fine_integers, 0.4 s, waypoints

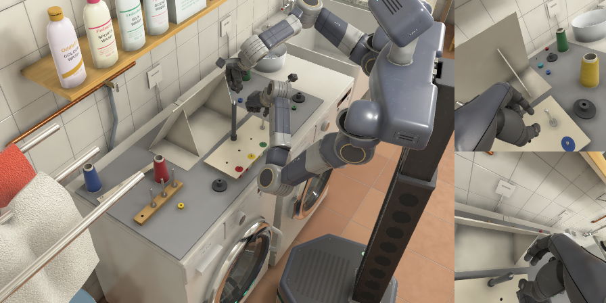R 534 -58 278, -1 0 -100, 70 -71 -1, 32, tips 15 24 125, 24 70 126, 6 71 126, -10 40 66, -21 39 60. L 451 -128 134, -6 -22 -97, -92 40 -4, 8, tips 15 -31 124, 15 -63 126, 6 -43 72, -10 -40 65, -22 -40 58. Base. Camera 68 1162 1229, 27 -66 -70, -93 -38 0
53371,-5761,27819,-29024,-11932,162,3163,1489,2369,12471,2389,7005,12552,595,7059,12586,-1011,4032,6597,-2149,3903,5985,45095,-12823,13406,16193,-24781,2317,753,1494,-3074,12446,1531,-6323,12555,648,-4333,7248,-971,-4044,6518,-2181,-3971,5815,0,0,0

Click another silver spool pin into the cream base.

53341,-5646,27846,-29043,-11941,168,3167,1500,2299,12452,2388,7023,12556,596,7047,12585,-1014,4040,6612,-2124,3902,5987,45697,2438,15144,17595,-24021,2408,763,1466,-3080,12430,1517,-6305,12549,571,-4336,7332,-972,-4053,6534,-2137,-3870,5956,-5,2,1
